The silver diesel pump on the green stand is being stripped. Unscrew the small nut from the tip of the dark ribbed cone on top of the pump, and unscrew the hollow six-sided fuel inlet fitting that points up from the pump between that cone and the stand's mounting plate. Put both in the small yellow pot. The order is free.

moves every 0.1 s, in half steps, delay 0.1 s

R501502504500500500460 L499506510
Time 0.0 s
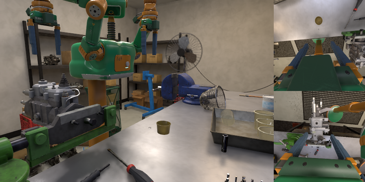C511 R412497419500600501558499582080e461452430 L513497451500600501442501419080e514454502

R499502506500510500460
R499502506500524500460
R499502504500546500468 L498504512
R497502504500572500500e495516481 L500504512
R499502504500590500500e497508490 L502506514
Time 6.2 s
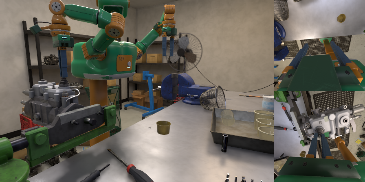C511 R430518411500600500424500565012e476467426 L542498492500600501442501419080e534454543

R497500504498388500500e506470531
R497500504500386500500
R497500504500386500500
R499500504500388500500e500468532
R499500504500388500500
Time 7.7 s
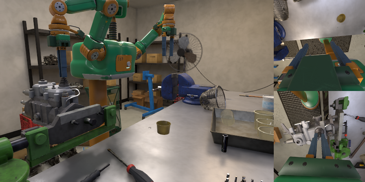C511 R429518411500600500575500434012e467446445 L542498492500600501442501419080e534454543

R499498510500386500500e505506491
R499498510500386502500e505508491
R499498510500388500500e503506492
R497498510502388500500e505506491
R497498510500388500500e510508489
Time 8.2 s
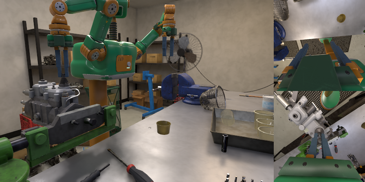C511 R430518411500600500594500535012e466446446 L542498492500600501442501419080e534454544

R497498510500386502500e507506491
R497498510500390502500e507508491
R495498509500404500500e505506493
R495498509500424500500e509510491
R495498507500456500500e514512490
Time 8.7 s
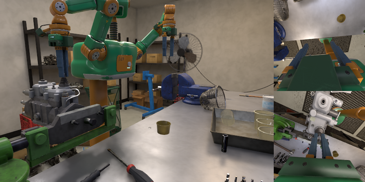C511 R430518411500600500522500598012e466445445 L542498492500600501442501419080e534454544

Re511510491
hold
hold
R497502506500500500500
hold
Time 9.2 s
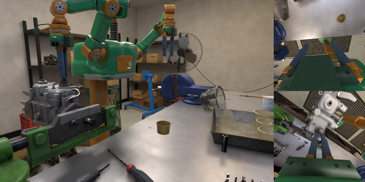C511 R430518411500600500509500600012e466446445 L542498492500600501442501419080e534454544

hold
hold
R497502506500502500510
hold
hold
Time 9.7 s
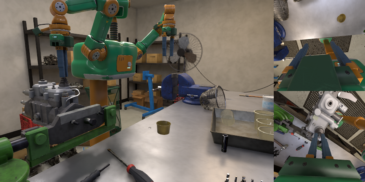C511 R430518411500600499508501600021e466446445 L542498492500600501442501419080e534454543

hold
R500500502500504500500
R500500502500526500500
R500500502502556500500
R502500502502584500500
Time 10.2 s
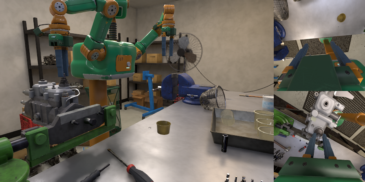C511 R429517412500600500523500597022e467447444 L542498493500600501442501419080e534454542

R500502502500602500500
R499502504500608500500
R497502504500610500500e524534475
R495502503500612498500
R495502505500612498500
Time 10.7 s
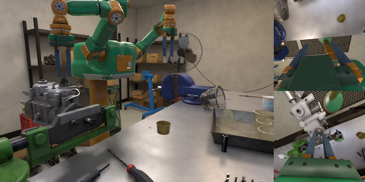C511 R430517411499600500594501535022e473455437 L543498492500600501442500419080e534454543

R495502505500610500500
R497502504500610500500
R499502504500612498500
R499502504500612498500
R500502502500610500500e507524491
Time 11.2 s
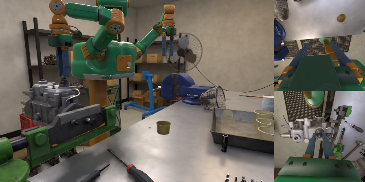C511 R429517412500600501576501435022e476465429 L542498493500600500442500419080e534454543

R500502502500610500500e508510501
R499500504498612498500e506504503
R497500506498612500500e506504503
R497502506500612500500e507504505
R497502504500612500500e507502507
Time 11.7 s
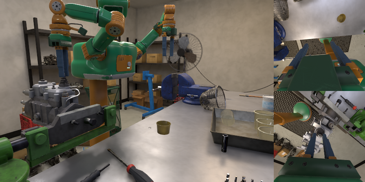C511 R430517412500600501480500402022e476468427 L542498492500600501442500419080e534454543

R497500504500612500500e508508503
R497500504498612500500e508508503
R498502502498610500500e509504505
R500502502500610500500e509504505
R499500504500612500500e508510501
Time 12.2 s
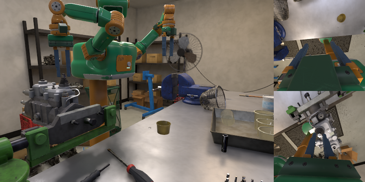C511 R429517411500600500405500469022e476467427 L542498493500600501442500419080e534454543

R499500504500612500500e508510501
R497502504500598500500e507502507
R497502504498580500478
R497500504498550500500e510512501
hold
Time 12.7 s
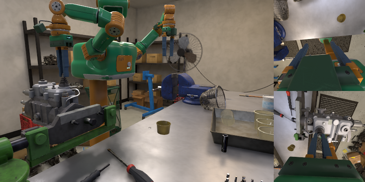C511 R430517411500600500416500555013e476468426 L542498492500600501442501419080e534454543

R497500504500502500500
R497500504500498500500
R497500504500476500500
R497500504500444500500
R497500504500418500500
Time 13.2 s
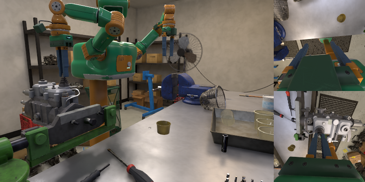C511 R430517411500600500408500540012e475467427 L542498492500600501442500419080e534454543

R497500504498400500500e506472529
R497500504498390500500
R499500504500388500500e500468532
R499500504500390500500
R499500504500390498500
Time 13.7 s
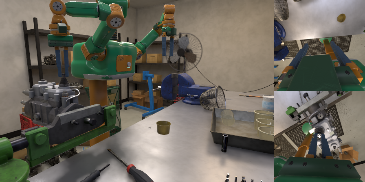C511 R429517411499600501412500452012e474459433 L542498492500600501442501419080e534454543

R501500506500388498500e490468531
R501500506498388500500
R501500506500390500500e484470530
R501500508500390500500
R501500508500388498500
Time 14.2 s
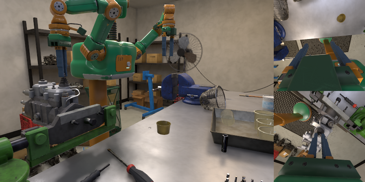C511 R429517411499600500499500400012e470450441 L542498492500600501442501419080e534454543

R501500510502388498500e491492509
R501500510500390500500e502504498
R501500510500390500500e509508493
R500500512500388500500e505506491
R500500512500388500500e505506491
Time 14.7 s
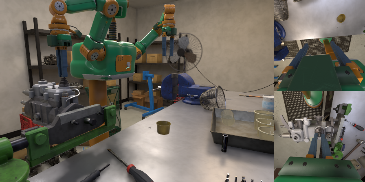C511 R429517410500600500587500451012e467446445 L542498492500600501442501419080e534454543

R498500512502390502500e503506490
R498500512502390502500e504506488
R498500512500388500500e503506490
R496500512500388500500e506508489
R496500512500388500500e506506489
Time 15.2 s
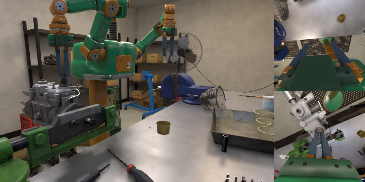C511 R430517410500600499585500552012e467446446 L542498492500600501442501419080e534454544

R496500512500390502500e508506489
R494500511500402502500e508508489
R494500511502420500500e507508491
R495500509502452500500e507508491
R495500509500482500500
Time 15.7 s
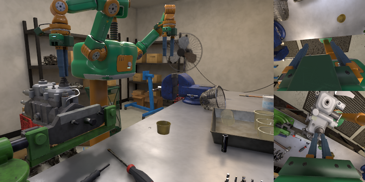C511 R430517411500600500513500599012e466446446 L543498492500600501442501419080e534454544

hold
hold
R497502506500500500500
hold
hold
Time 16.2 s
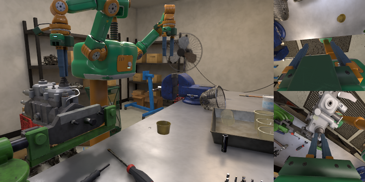C511 R430517411500600499508501600012e466445445 L542498492500600501442501419080e533454544

hold
R497502508500502500510
hold
hold
hold
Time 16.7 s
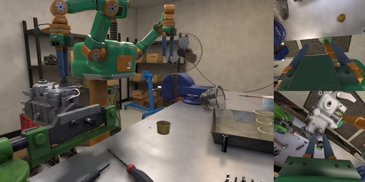C511 R430517412500600499508501600022e466446445 L542498493500600500442500419080e534454543

R500502500500508500500
R500500500502536500500
R500500502502566500500
R500502502500590500500
R500502502500606500500
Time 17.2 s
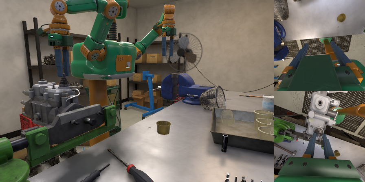C511 R429517412500600500551500586022e470450441 L542498492500600501442501419080e534454542

R499502504500612498500e526534473
R497502506500612498500
R495500505500612500500
R495502505500612500500
R497502506500612498500
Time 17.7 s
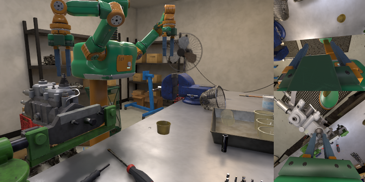C511 R430517412499600500600501507022e474457435 L542498492500600500442500419080e534454543

R497502504500612498500
R498502502500612500500e511538479
R500502502500612500500
R500502502500612498500e507522491
R499502504498610498500e506508501
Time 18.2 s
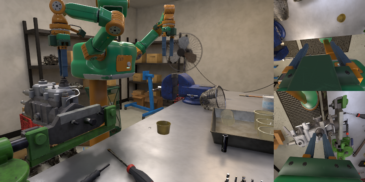C511 R429517412499600501553501415022e476467427 L542498493500600500442500419080e534454543

R497502504498596500500e508508501
R497500504500572500478e508508501
R497500506500540500500
hold
hold
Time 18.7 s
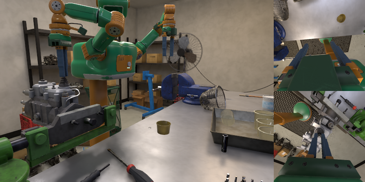C511 R430517411500600501490500401012e476468427 L542498492500600501442501419080e534454543

R497502510500492500500
R497502510500466500500
R497500510500436500500
R497500510500410500500e506476527
R497500508500392500500e504470531
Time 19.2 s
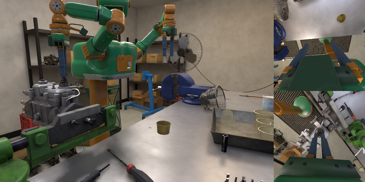C511 R430517411500600500523500403012e476465428 L542498492500600501442501419080e534454544

R497500508500386500500e502472531
R497500508500384500500e500474530
R497500508500384500500e498474530
R497500508500386500500e496474530
R497500508500386502500e492474529
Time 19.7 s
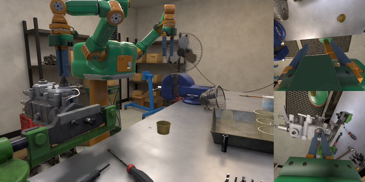C511 R430517411500600500596500474012e473455436 L542498492500600501442501419080e534454543

R497500508500386500500e490474531
R497500506500386500500e486476528
R499500508500384502500
R499500508500384502500e496490516
R499500508500388500500e506502501
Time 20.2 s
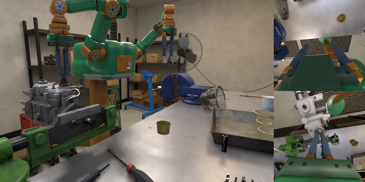C511 R429517411500600500569500572012e467447444 L542498492500600501442501419080e534454543

R499500508500404500500e511508495
R499500508500426502500e506504501
R501500508500458502500e504502501
Re505504497
hold
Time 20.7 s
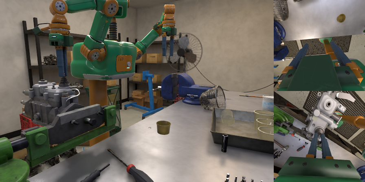C511 R429517411499600500510500599012e466445446 L542498492500600501442501419080e534454544

hold
R499498508500498500500
R499494510
R501494510
R499494508
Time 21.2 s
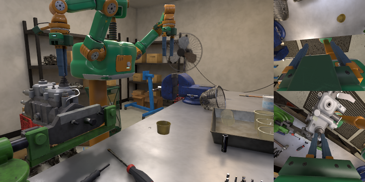C511 R429516411500600500510500600012e466445447 L542498492500600501442501419080e534454544

hold
hold
hold
hold
Re513512482
R501500508e526526469
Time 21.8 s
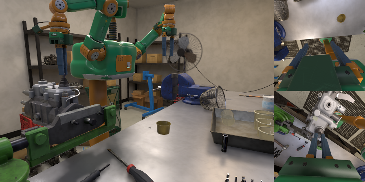C511 R429516411500600500510500600012e466445447 L542498492500600501442501419080e534454544

Re534538460
Re532544456
R501502508e528546455
Re519536466
hold
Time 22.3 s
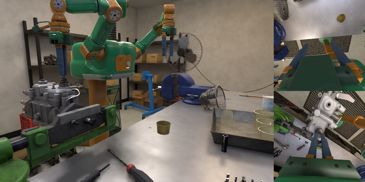C511 R429516411500600500510500600012e473453439 L542498492500600501442501419080e534454544

R501500508
R501498508
R501494508
R501490508
R503488508500504498500
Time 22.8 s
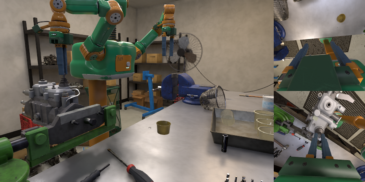C511 R429515411500600500510500599012e474455438 L542498492500600501442501419080e534454544

R507488509500510498500
R514494512502522498500
R525500511504534499500
R539512511506540499500
R551524511508542497500
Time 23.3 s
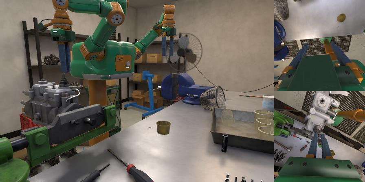C511 R432513413500600501526499596012e476457438 L542498493500600500442500419080e534454543

R565536513511544493500
R576546517513546494500
R586552522513546494500
R591556529515544494500
R589554530515542494500e538576533
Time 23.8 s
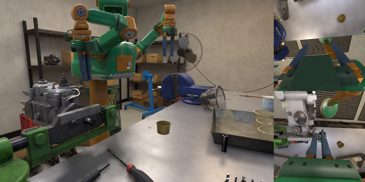C511 R452523416504599510564490576012e488471442 L543498492500600501442501419080e534454543

R571542526513534494500e526592514
R536522515507518493500e510564497
R505508505503506494500e501522494
hold
hold
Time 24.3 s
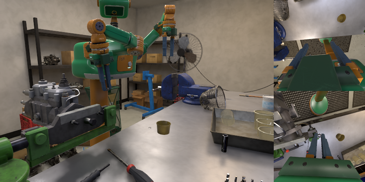C511 R468531421510598518580482557012e494486446 L543498493500600500442500419080e534454543

hold
R498502502
R500504500502504502500
R500506498505514507500
R505510497509526507500e498496498
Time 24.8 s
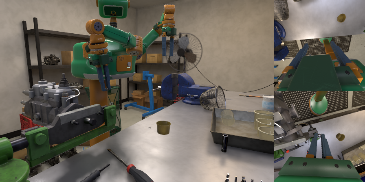C511 R467532420509598519582482555012e494487446 L542498493500600500442500419080e534454543

R513512496513532508500e498478502
R519512497515534508500e495458505
R529514496519534511500e490452499
R543514496521536511500e485456490
R557508496521534507500e480458481
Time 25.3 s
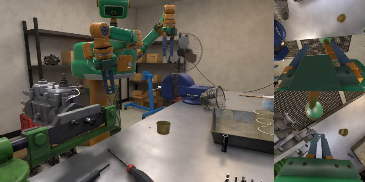C511 R473535419507595530595484528012e493480446 L542498493500600500442500419080e534454543

R567502499522530505500e477464475
R566496501520526503500e478472473
R558492502514520500500e479480473
R546492504510516499500e483486477
R527494506506510499500e488496482
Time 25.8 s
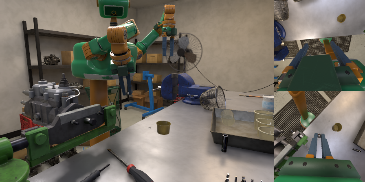C511 R490535417511588546599488501012e488470441 L542498493500600500442500419080e534454543

R507496505
hold
hold
hold
R497504504500502500500
